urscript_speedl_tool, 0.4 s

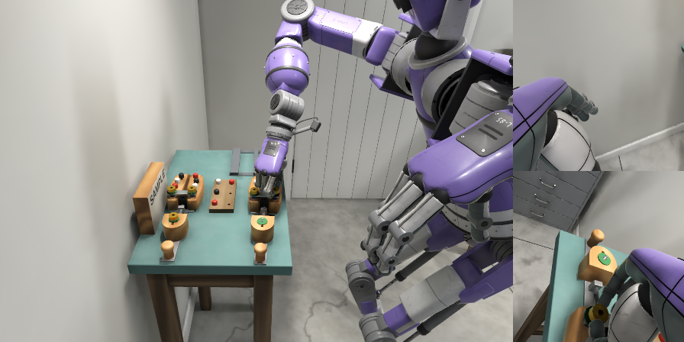R 44 519 739, 0 100 0, -43 0 -90, 7, tips 18 30 107, 18 62 108, 6 43 74, -10 41 66. L 172 241 266, 0 100 0, 99 0 17, 96, tips 15 12 123, 21 -106 124, 4 -106 125, -13 -107 122. Base. Camera 573, 0 52 85, 100 0 0

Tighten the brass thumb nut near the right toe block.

speedl(in_tool([0.003, -0.003, 0.003, 0.02, 0.01, 1.17]), a=5) # right
rq_move(255) # right
set_thumb([0.002, 0.030, -0.012]) # right
set_index([0.004, -0.015, -0.013]) # right
set_middle([0.000, 0.000, -0.007]) # right
set_ring([0.000, -0.001, -0.007]) # right
speedl(in_tool([0.000, 0.000, 0.000, 0.00, 0.00, 0.00]), a=5) # left
rq_move(0) # left
set_thumb([0.000, 0.000, 0.000]) # left
set_index([0.000, 0.000, 0.000]) # left
set_middle([0.000, 0.000, 0.000]) # left
set_ring([0.000, 0.000, 0.000]) # left
set_base([0.000, 0.000, 0.000])
